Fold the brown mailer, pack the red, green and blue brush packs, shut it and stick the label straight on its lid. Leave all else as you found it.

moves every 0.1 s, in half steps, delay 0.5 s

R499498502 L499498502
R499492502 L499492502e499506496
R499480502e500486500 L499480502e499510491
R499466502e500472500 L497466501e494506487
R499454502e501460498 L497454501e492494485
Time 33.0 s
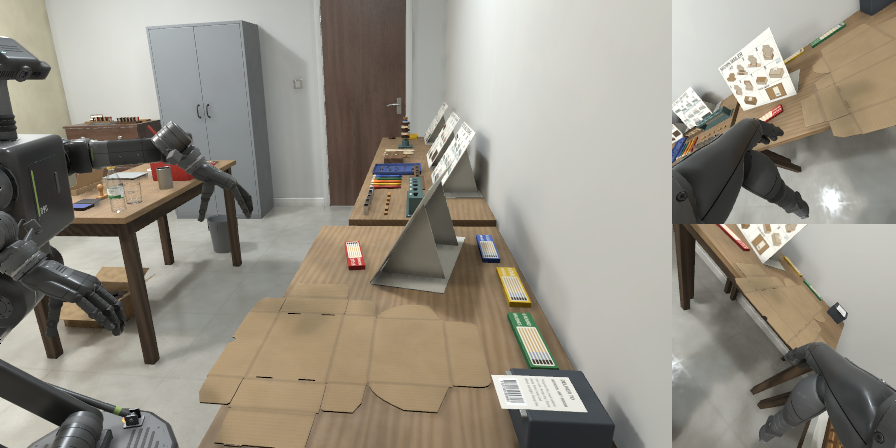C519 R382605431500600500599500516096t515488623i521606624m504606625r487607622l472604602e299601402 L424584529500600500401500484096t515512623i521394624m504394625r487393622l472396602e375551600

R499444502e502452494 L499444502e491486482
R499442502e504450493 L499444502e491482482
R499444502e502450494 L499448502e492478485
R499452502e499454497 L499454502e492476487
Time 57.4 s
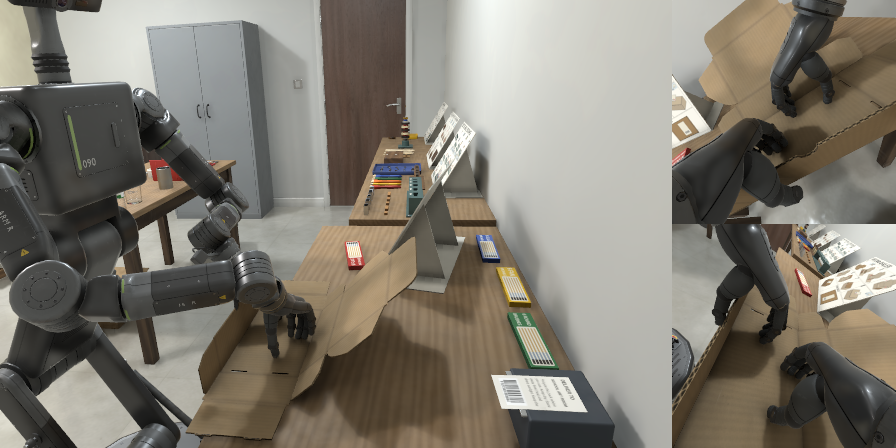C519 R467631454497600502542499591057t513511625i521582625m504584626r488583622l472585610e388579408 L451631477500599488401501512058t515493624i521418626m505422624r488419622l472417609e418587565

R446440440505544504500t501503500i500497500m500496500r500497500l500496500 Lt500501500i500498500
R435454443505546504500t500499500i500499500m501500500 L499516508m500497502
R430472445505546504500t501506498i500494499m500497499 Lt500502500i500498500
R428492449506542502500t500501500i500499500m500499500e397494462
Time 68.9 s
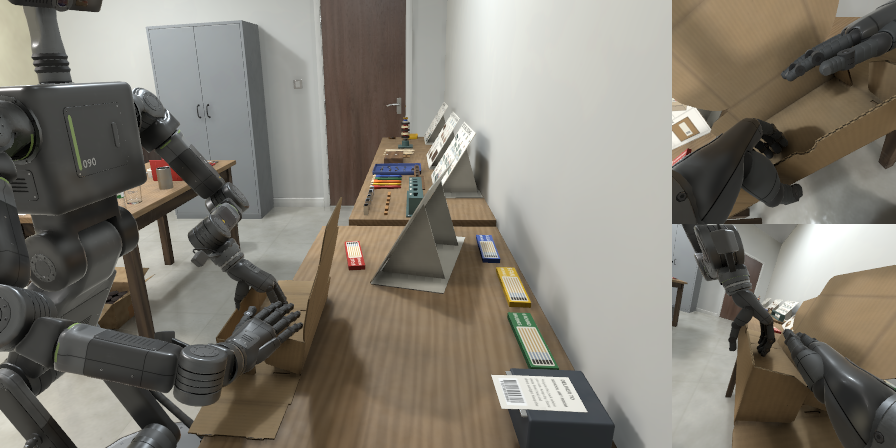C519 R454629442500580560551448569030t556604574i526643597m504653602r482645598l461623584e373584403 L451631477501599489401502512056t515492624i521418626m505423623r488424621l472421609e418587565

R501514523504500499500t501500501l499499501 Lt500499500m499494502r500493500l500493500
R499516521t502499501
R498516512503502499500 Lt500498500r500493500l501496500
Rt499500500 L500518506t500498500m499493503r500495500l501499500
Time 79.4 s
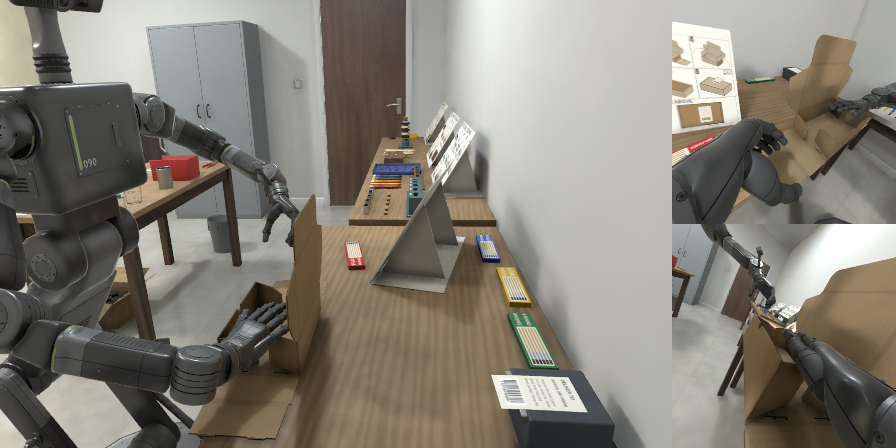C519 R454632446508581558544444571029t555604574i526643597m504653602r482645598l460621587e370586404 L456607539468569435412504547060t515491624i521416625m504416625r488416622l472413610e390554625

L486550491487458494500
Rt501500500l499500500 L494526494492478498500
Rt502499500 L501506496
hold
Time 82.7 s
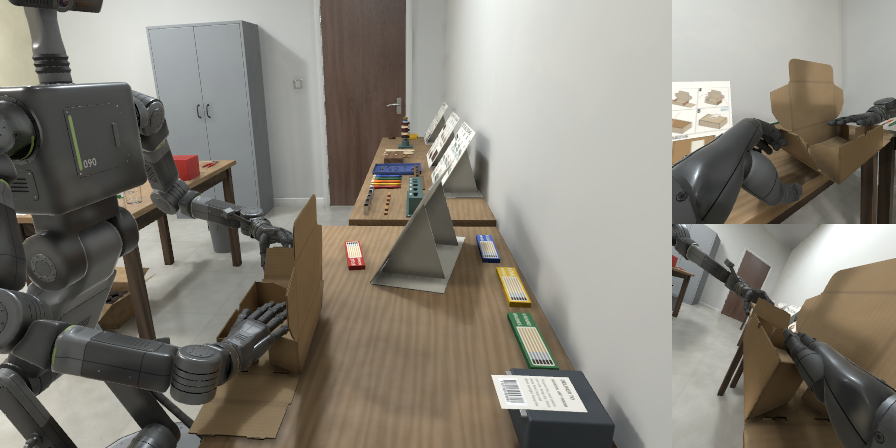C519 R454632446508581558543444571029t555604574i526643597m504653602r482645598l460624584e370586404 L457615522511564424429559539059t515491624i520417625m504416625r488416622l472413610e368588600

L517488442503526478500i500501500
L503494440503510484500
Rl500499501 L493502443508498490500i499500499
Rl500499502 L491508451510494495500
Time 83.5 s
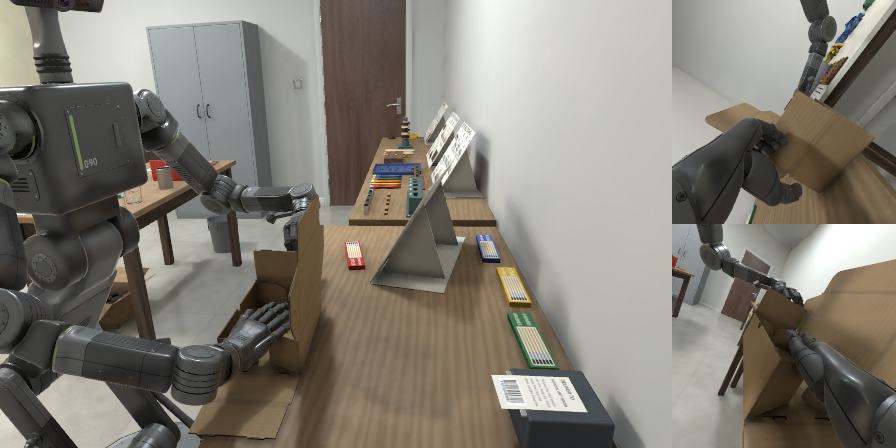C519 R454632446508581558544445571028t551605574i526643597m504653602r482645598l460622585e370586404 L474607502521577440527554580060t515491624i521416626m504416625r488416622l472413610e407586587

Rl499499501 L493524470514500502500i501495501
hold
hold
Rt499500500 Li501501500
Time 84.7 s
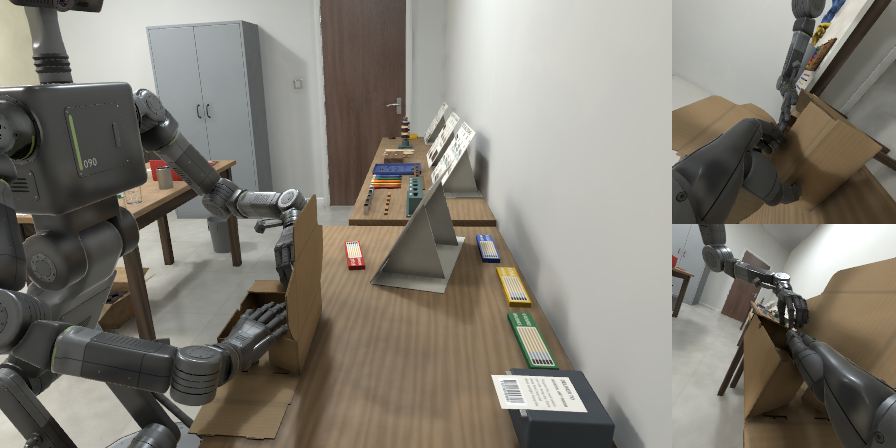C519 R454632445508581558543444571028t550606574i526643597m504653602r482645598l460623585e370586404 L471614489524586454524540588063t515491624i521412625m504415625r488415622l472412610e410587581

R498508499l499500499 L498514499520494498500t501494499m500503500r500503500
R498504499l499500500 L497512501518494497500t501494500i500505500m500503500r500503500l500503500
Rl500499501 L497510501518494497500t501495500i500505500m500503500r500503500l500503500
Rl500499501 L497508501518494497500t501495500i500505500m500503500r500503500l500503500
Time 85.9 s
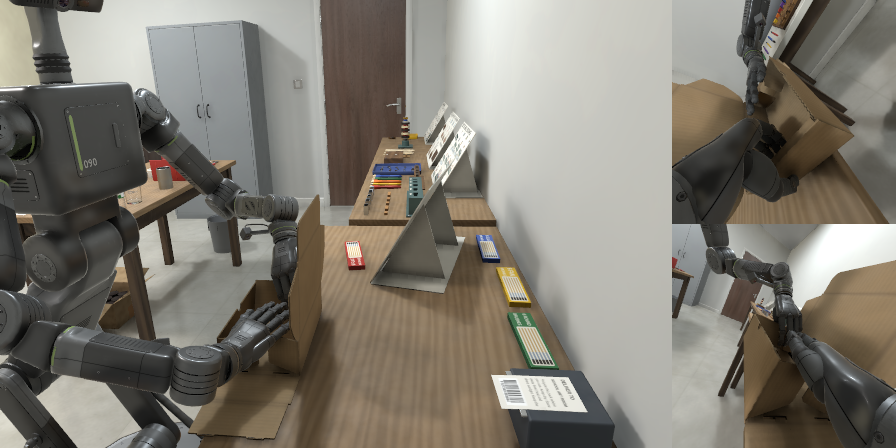C519 R454632445508580559544444570028t549606574i526643597m504653602r482645598l459623585e369586404 L470626490532595494513501599041t515479624i520422625m504423625r488425622l472423610e414586577

Rl500499501 Lt500497500i500504500m500503500r500502500l500502500
Rl499500500 Lt500496499i500505499m500504499r500502500l500502500
R500498500500500500500 Lt500495499i500506499m500504499r500503500l500502500
Lt500494499i500506499m500504499l500502500
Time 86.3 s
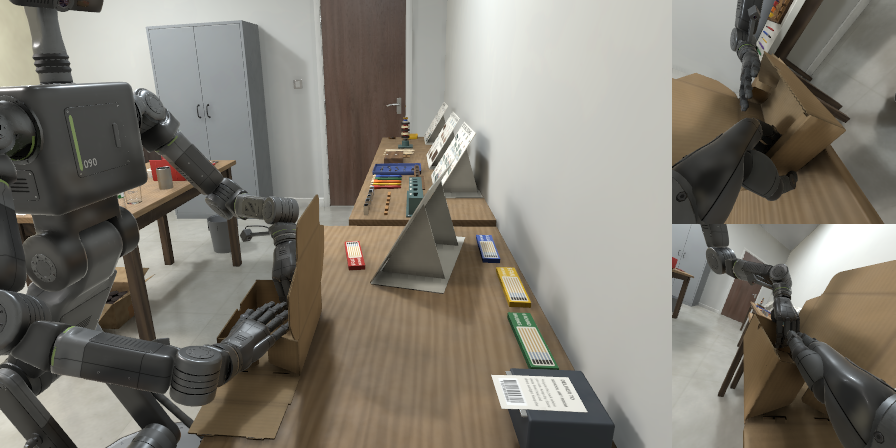C519 R454632445508580559544444570028t549606574i526643597m504653602r482645598l460623585e369586404 L470628492531595497512499599033t516474623i520425625m504426625r488429622l472427610e414586577

R499500502t500501500 L500498500t500493499i500506500
Lt500492498i500506499m500503500r500502500l500502500
Lt501490498i499506499m500504500r500502500l500503500
Rt499500499l500500499 Lt501488497i499507499m500504500r500503500
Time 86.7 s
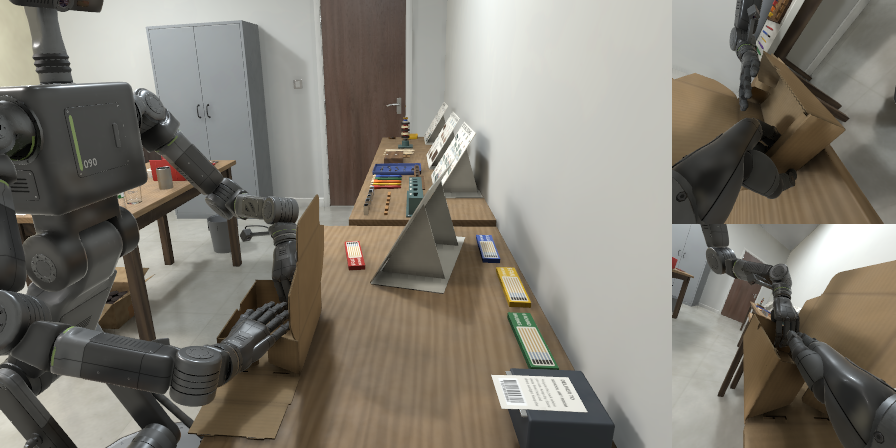C519 R454632445508580559544444570028t549606574i526643597m504653602r482645598l461623585e369586404 L470628492531595498512499599028t516471623i521427625m504429625r488432622l472430610e414586577

R499502502t500499500 Lt501487496i500506499m500504499l501502500
R498506499501500503500l501500500 L498500499t501487496i500507499m500505499r500503500l501503500
R498508499t503499501 Lt501488496i500507498m500505499r500503499
R497508501502500501500 L497500501t501487496i500507498m500505499r500504499l500502500
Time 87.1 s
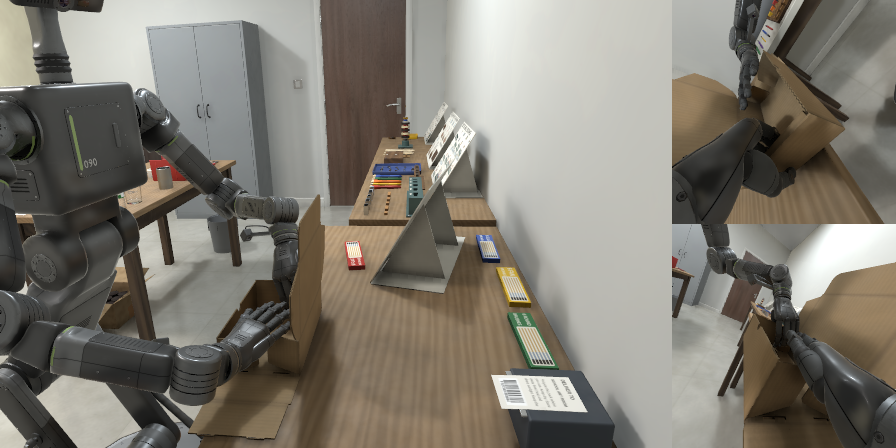C519 R454631445508581559543444571027t550606574i526643597m504653602r482645598l460623585e369586404 L470628492531595498512498599021t516468623i521432625m504432624r488434622l472432610e414586578

Rt501500500 L499498504497500501500t502485495i500507498m500505499l500502500
R497508501t502498500l499499501 L499498504496500501500t502484494i500507498r500503499
Lt502484494i499507498m500505498r500503499l500502500
Rl499499501 L500498500498502499500t502485494i499507498m500505498r500504499l500502500
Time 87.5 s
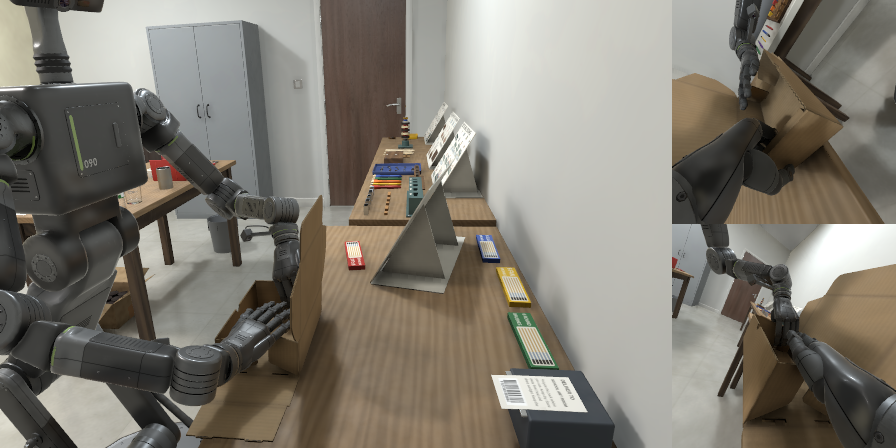C519 R454631445508580559544444570028t549606574i526643597m504653602r482645598l460623584e369586404 L470628492531595498512499599013t516464622i521436625m504436624r488437622l473435610e414586578

Rt502500500 L500498500497502501500t502484493i500508498m500506498
Lt502482493i500509498m500507498l500502500
Rt499501500 Lt502481492i500509497r501504499
Rt497501500 Lt502479491i499510496m501508497l500503499
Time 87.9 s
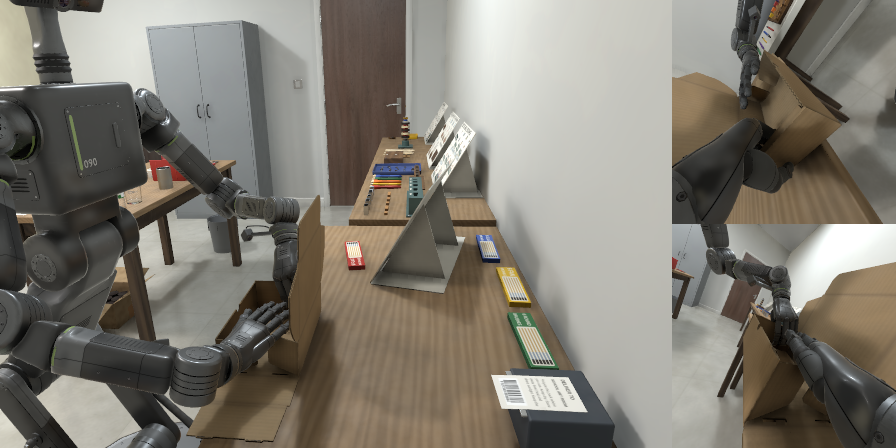C519 R454632445508580559543444570028t552605574i526643597m504653602r482645598l461623585e370586404 L470628493531595496512500599005t516460622i521440624m504439624r488439622l473438610e413586579

Lt503477490i499511496r501505498
Lt503476489i499512496m501509496r500505498
Rt498501500 Lt503475488
L499498502i500513495
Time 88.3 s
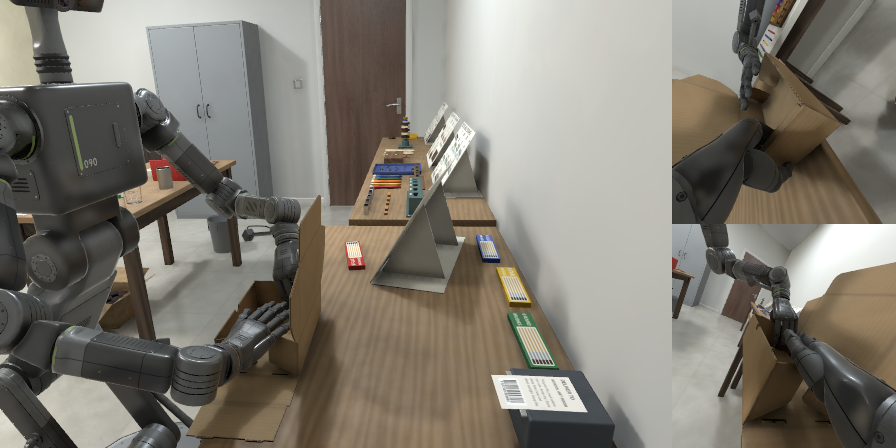C519 R454631445508580559544444571029t554604574i526643597m504653602r482645598l460623585e370586404 L470628493530595494513502599004t516460622i521441624m504440624r487440622l473439610e413586579

Rt499500500 L499498504t503474487m500509496
Rt501499500 Lt504473486i500514495m500510496
Rt502499500 L501500503t504472485i499514494r501505498
L501500503499498497500
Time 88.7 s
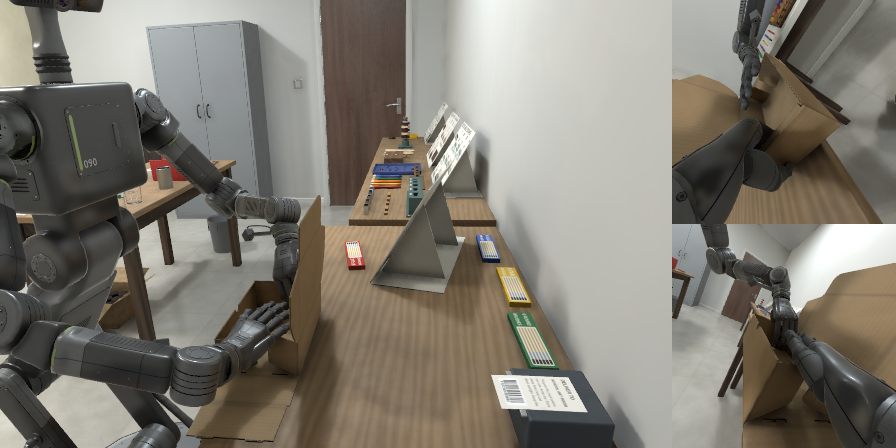C519 R454631445508580559543444570028t551605574i526643597m504653602r482645598l460623585e370586404 L470628493530595495513501599004t516460622i520441624m504441625r488440622l472441609e414586579

Lt503471484i498516493m500511495
Lt503475487i499513495m500510496
L500500500494500487500t501489496i500506498m500504498r500502499l500501500
Rt500499500 L499500497487504475500t501500500i501500500m501500500r500501500
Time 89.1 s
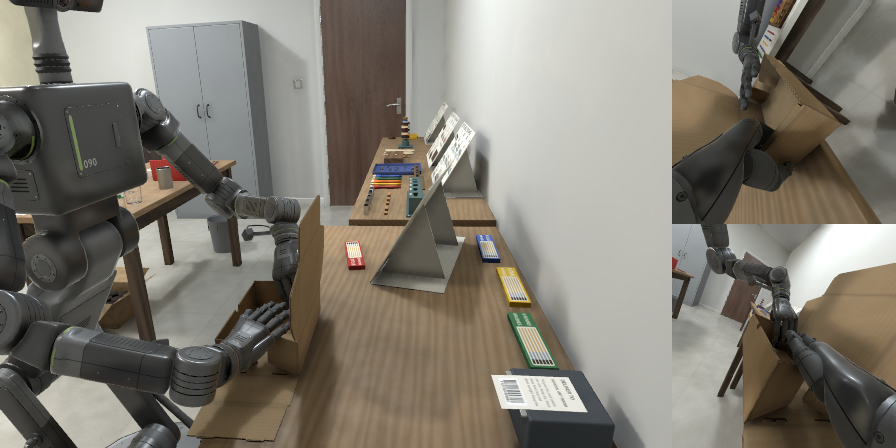C519 R454631445508580559543444570028t550606574i526643597m504653602r482645598l460623585e369586404 L470628493530595495513501599003t516459622i521441625m504441625r487440622l472441609e413586579

Rt499500500 L495502496484504465500r500501500l500501500
L494506498485504463500
Rt501500500 L494510500488504465500t500497499i500501500
Rl500499501 L496510501490504467500t499502501i500499501l501502499
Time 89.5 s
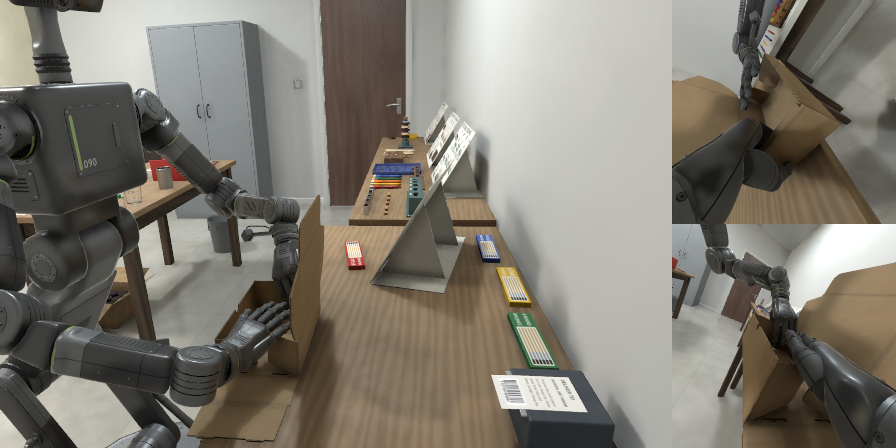C519 R454631445508580559543444571028t552605574i526643597m504653602r482645598l460623585e370586404 L470628494531595494513502599003t515459622i520441624m503441625r488440622l472440609e413586579

L496512501495502477500t500495499i500502499m500502499r500502499
L497516503t500490497i500504498
Rl500499501 L497518503t500495498i500502499m500501499r500501500l500500501
Rl500499502 L499520504t500499499i500499500m500499500r500499500l499499501
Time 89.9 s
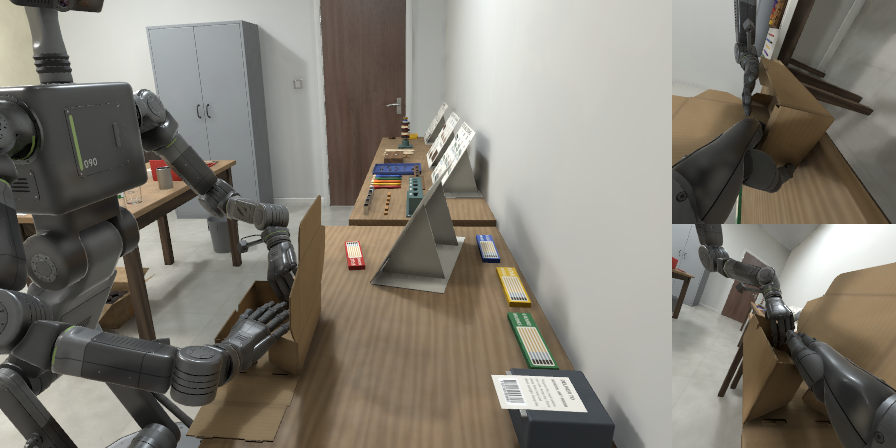C519 R454631445508580559543444571028t550605574i526643597m504653602r482645598l460623585e370586404 L470628493550585484517508598007t516462623i521440625m504440625r488440622l472440610e406588585

hold
Rl500500501 L497522503
Lt499502501i500499501r500499500l500497499
Lt499499500i500499500r500502500l501500499
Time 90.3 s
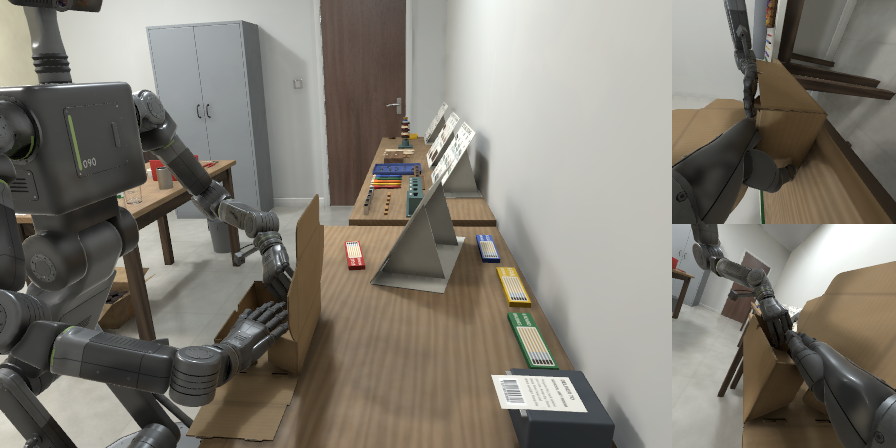C519 R454631445508580559543444571028t551605574i526643597m504653602r482645598l460622585e370586404 L470628492562576480520510598009t516465624i521440625m504440625r488441621l473441609e401589587

Rl499500500 Lt500493498i500502499m500501499r500503500l501501499
Rl499499501 Lt499500500i500501500m500500501r500499500l500498500
Rl499500500
Rt500500501 L496522505t499502501r500497500
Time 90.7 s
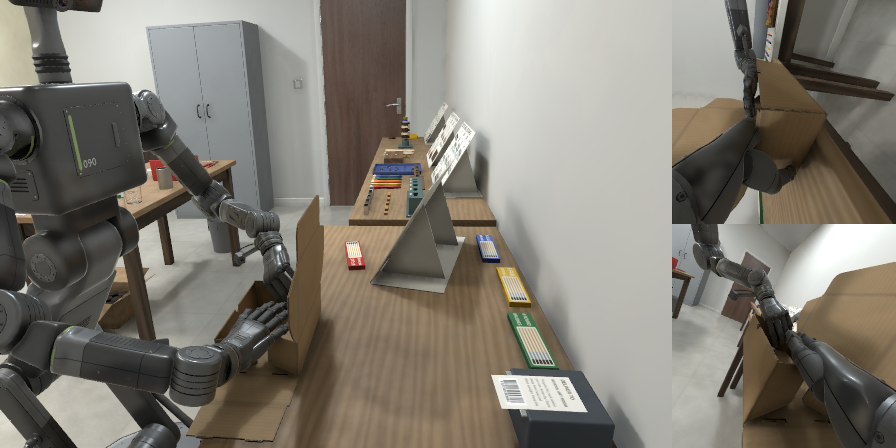C519 R454631445508580559543444571028t551605574i526643597m504653602r482645598l460623586e370586404 L470628492562576480519510598011t516466624i521439625m504439625r488440622l472440610e401589586

L496524505r500499500
L496526505
hold
Rt501499500 L498526506
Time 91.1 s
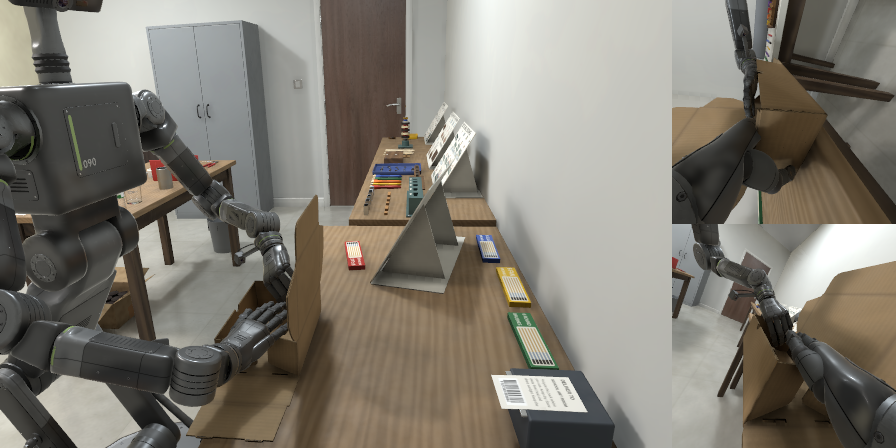C519 R454631445508580559543444571028t551605574i526643597m504653602r482645598l460623585e370586404 L470628492561576480519510598012t515466624i521439625m504440625r488440622l472439609e401589586

hold
hold
Rt500500499 L499518504506500502500
L499508502511498512500
Rt499501500l500499500 L502498501511496516500
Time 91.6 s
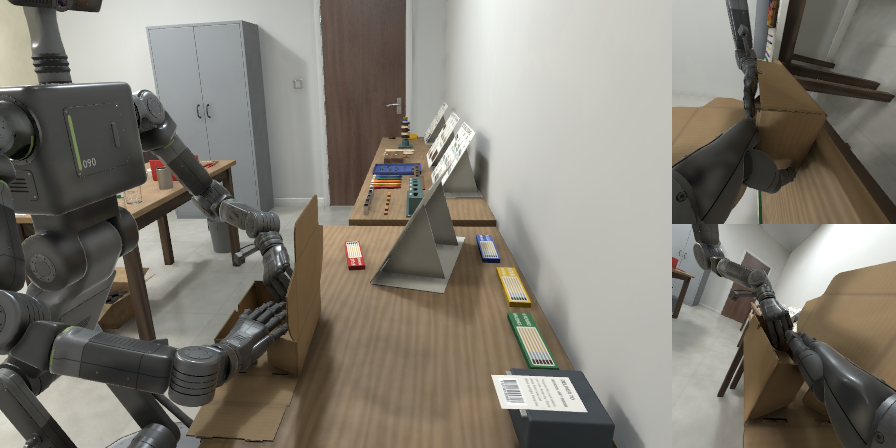C519 R453631445508580559543444570028t551605575i526643597m504653602r482645598l460624584e370586404 L470628492561577480519510598013t515468625i521439625m504439626r488439622l472437609e401589586

Rl500499500 L503490497509494518500t500495499i500499500m500504499r500503500l500503500
Rt499501500l500498500 L505490497510494520500t500493499m500502499r500505500l500505500
Rt499500500 L504494499513496525500t500494500r500505500l500505500
Rt502499500l499500498 L505498497513496530500t501493498i500504499m500503499r500502499
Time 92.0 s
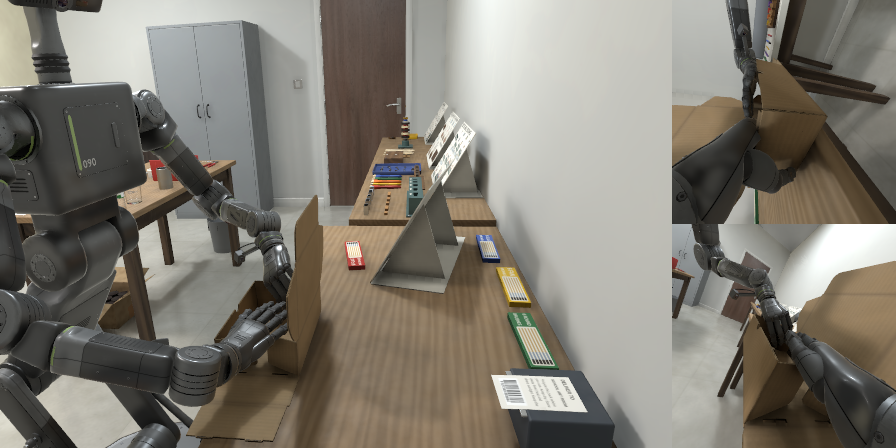C519 R454631445508580559543444570028t550605574i526643597m504653602r482645598l460624584e370586404 L470629492558580482519509598014t515468625i521439625m504439626r488439622l472437609e402589586

Rl499499499 L505500497512496527500t502479491i499511496m500507497r500504498
Rt501499500l499500499 L503500499507498517500t505467483i499518493m500510496r501505498
Lt505466481i499516493m500510495l501503499
Rt499500500 Lt505466482
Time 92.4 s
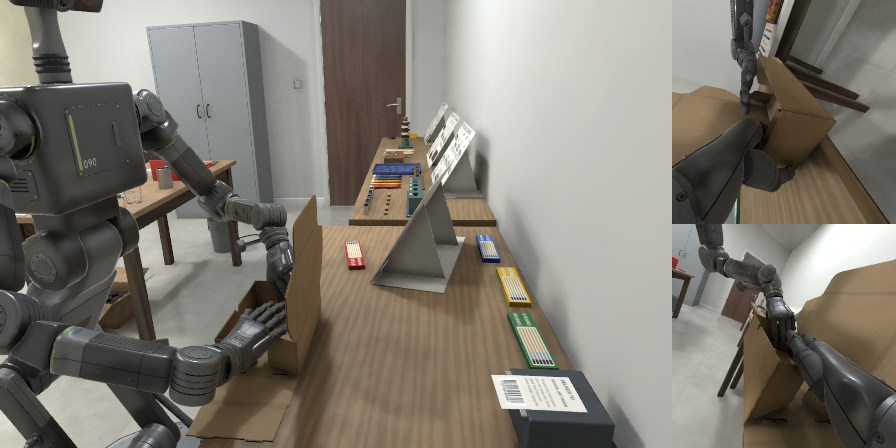C519 R453632445508580559543444571027t550606574i526643597m504653602r482645598l460622586e369586404 L470628493546589491514503599011t515465625i521438625m504440626r488441622l472441609e406589582

Rl501500501
Rt500501500 L498498499
Rt500501500
hold
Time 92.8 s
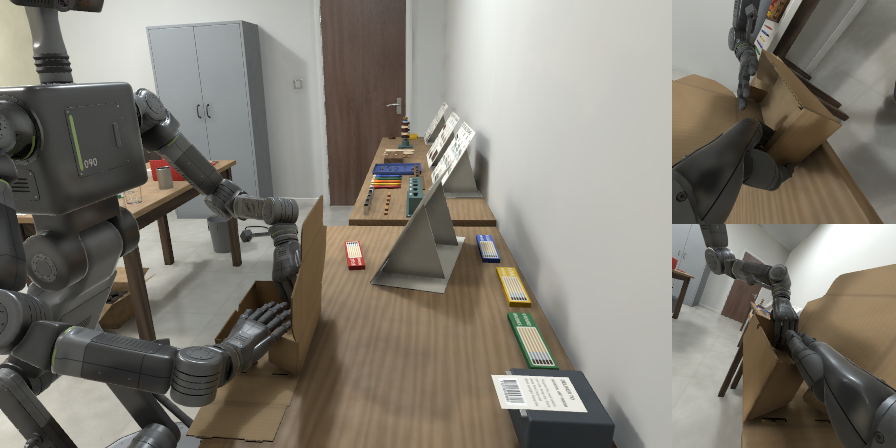C519 R454632445508580559544444570028t550605574i526643597m504653602r482645598l459622584e370586404 L470628493531595498512498599004t515461624i521443624m504443625r488443621l472442609e413587577

Rt501499501l500500501 L500500500
Rl500499502
Rt501498501l500499502
Rt503498500l500499502 L500498500498500499500t504469484i499514494m501509496
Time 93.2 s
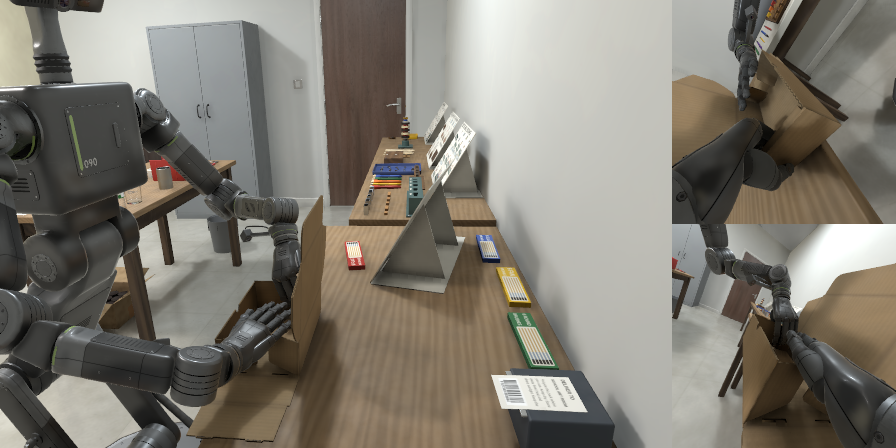C519 R454632445508580559544444570027t550606574i526643597m504653602r482645598l460622584e370586404 L470628493531595498513498599003t515461624i521443624m503443624r488443621l472443609e413586577

R497506501l500499502 L499498502488502486500t503476489i499510497m501507498r500503499l500501500e474510515
R496504501t502499500 L499500504480506472500t502480491i500508497m501506498
R496504501t504499500l500500501 L496502505480506466500t502484493i500506498m501505498r500503499
Rt502500500 L496504505485506463500t501486495i500505498l501503499
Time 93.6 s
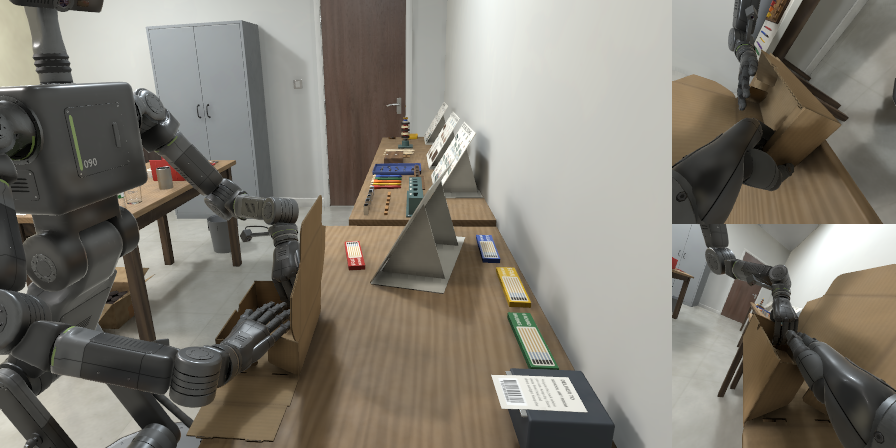C519 R454632445508580559544444570028t551605575i526643597m504653602r482645598l460622585e370586404 L470628493531595498513498599003t515461624i521443624m503443624r488443621l472443609e413586577

Rl499500500 L497506503488504465500t501488496m500504498
Rt499501500l499500500 L497508503489502469500t500489497i499504499
Rt498501500l499499501 L497512503494500481500t500490496r500503499
Rt497501499l499500500 L498516506t498489496i500502500m500502499r500502499l501502499
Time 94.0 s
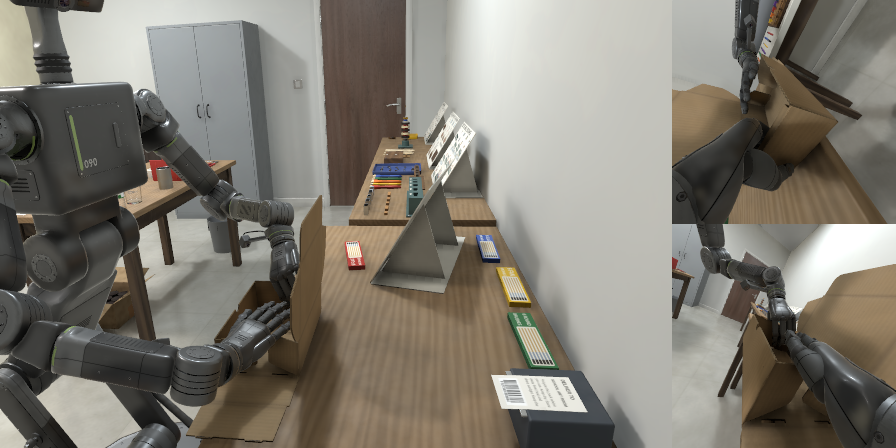C519 R454631445508580559543444571029t552604575i526643597m504653602r482645598l460622586e370586404 L470629493543590488516506598004t515461623i521443624m504442625r488442622l472442609e409588581

L500518506499502496500
L501520504t498489497i500501500
Rl500499500 Lt498490497l501501500
L498522506t500489496i500502499r500501500
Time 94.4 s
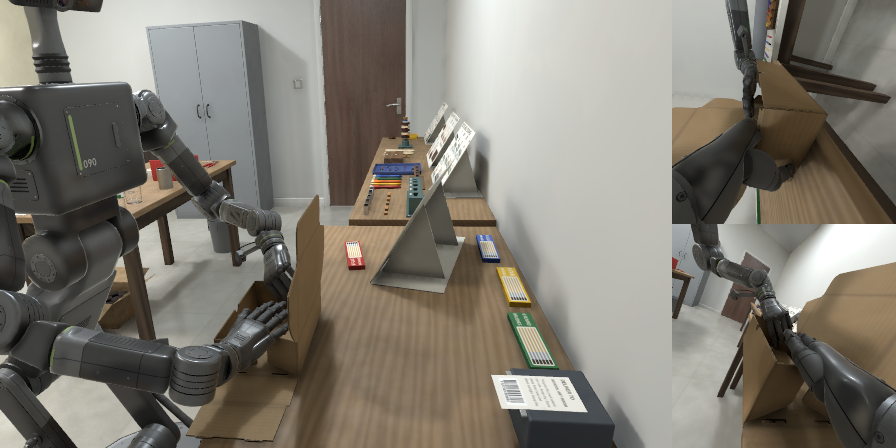C519 R453631445508580559543444570029t554604575i526643597m504653602r482645598l460623585e369586404 L470628493561577480520509597005t517464624i521443624m504443625r488443622l472442609e401589586

hold
Rt501500501l500500499 Ll500501500
Lt500489497r500502499
Rl500501498 L498520506
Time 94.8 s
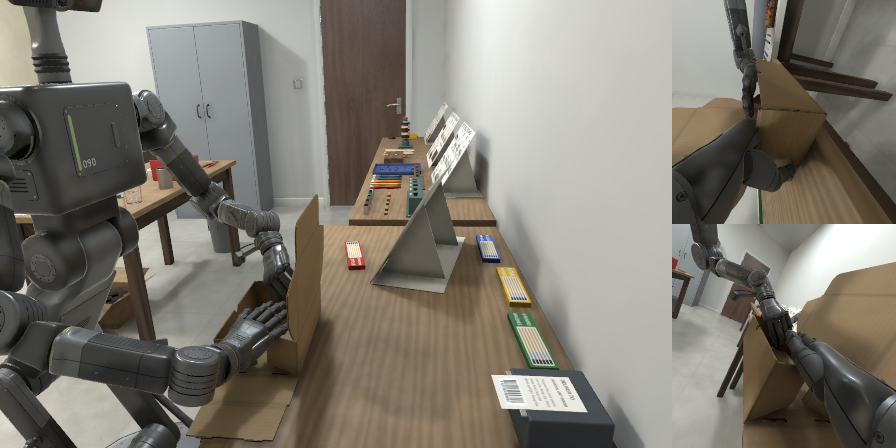C519 R453631445509580559543443570028t550605574i526643597m504653602r482645598l460624584e369586404 L470628492561577481520509598006t516464624i521443625m504443625r487443621l472442609e400590586

Rt500499500
Rl499501497
Rt501499500l499502496
Rt499501500l499502495 L498522506
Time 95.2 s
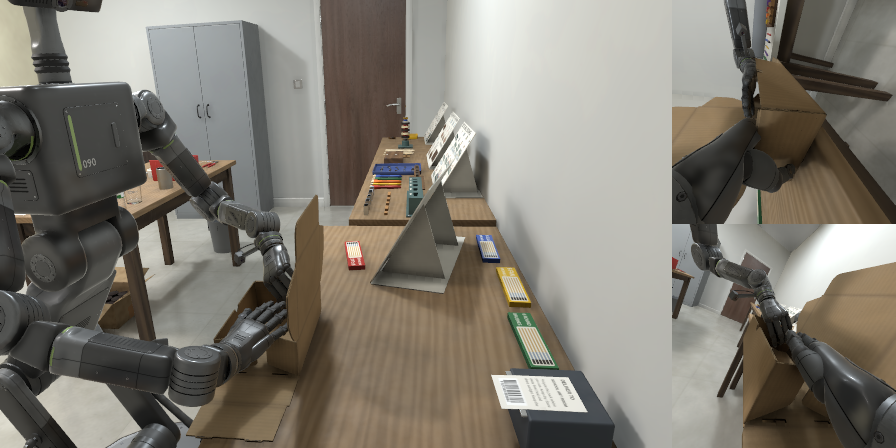C519 R453631445508580559543443570028t552605574i526643597m504653602r482645598l460622587e369586404 L470629493561577481519509598005t516464624i521443624m504443625r487442622l472441610e400590585

Rt499501500l499503494 L498524506
Rt497501500l499503494 L498528506
Rt499500500l499501497
Rl500499502 L500530506
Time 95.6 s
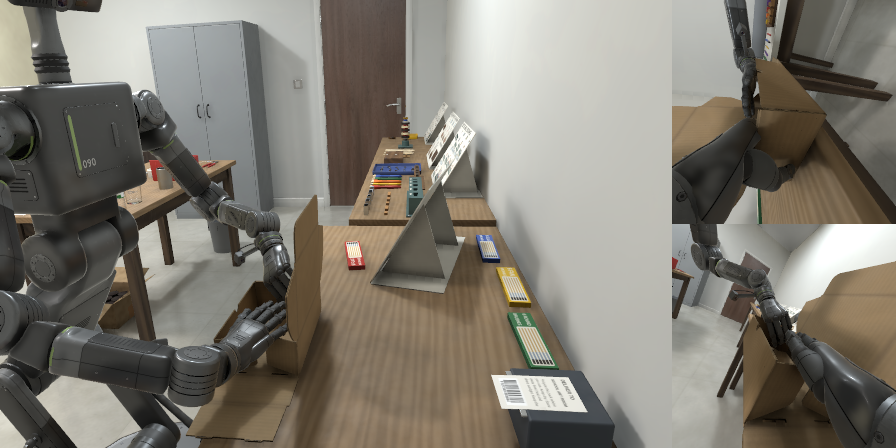C519 R453631445509580559543443570028t551605574i526643597m504653602r482645598l461621587e369586404 L470629493561577481519509598005t516464624i521443624m504443625r487443622l472442610e400590585

hold
hold
Rt499500500l501499502 L504500501500500500500
hold
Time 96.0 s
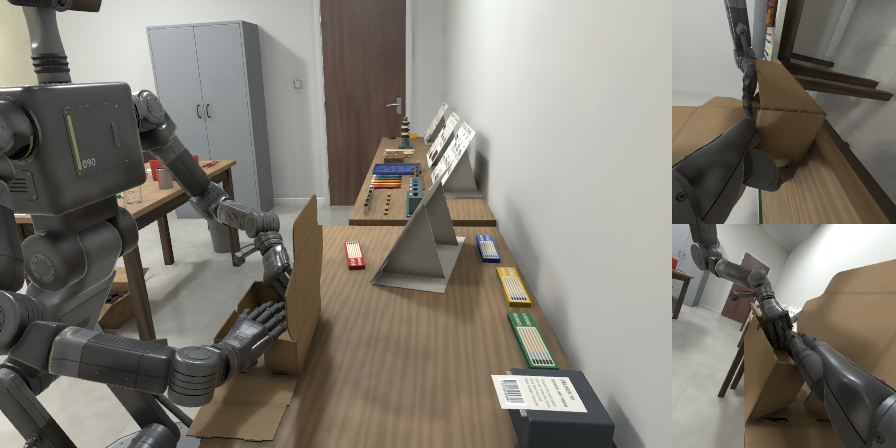C519 R453631445508580559544444570028t550606574i526643597m504653602r482645598l460625581e369586404 L470629492562576481519509598006t516464624i521443624m504443625r487443622l472442610e400590585

Rl501499502
Rl500499502 Ll500502499
Rl500499502
L500498500500500500500
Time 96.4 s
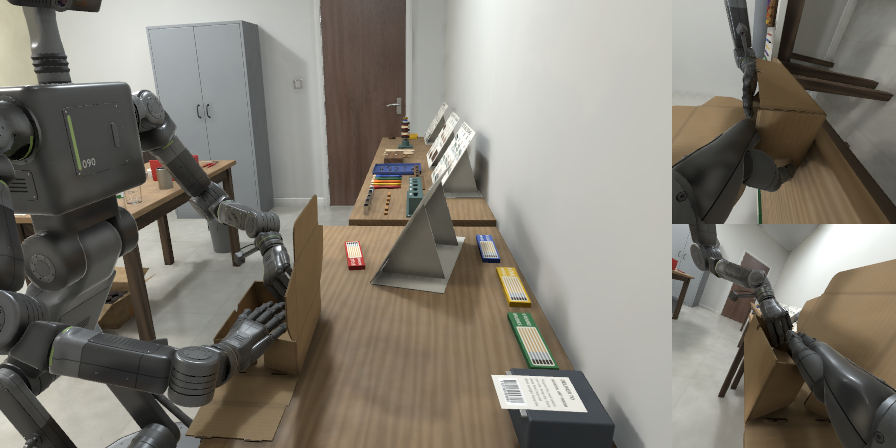C519 R453631445508580559544444570028t550606574i526643597m504653602r482645598l460624583e369586404 L470629493561577481519509598005t516464624i521443624m504443625r487442622l472441610e400590585

Rl499500500 Ll500501500
Rl500498502
hold
Ll500502500
